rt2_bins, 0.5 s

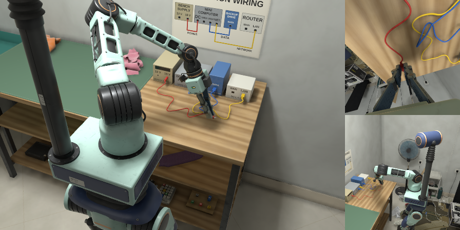R 472 -163 79, -2 -41 -91, 100 -8 1, 10. Base. Camera -594 -387 917, 74 27 -62, 36 -93 2

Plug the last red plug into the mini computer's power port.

0 159 173 133 128 128 200 255 128 128 128
